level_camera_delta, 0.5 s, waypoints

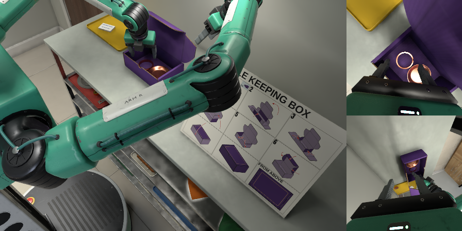R 112 586 811, -47 84 25, -72 -20 -67, 60. L -119 730 901, 3 97 25, 99 0 -13, 80. Base. Camera 802, 0 78 62, 100 0 0

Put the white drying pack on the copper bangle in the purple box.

R499500500500500500500 L414459593504510499500
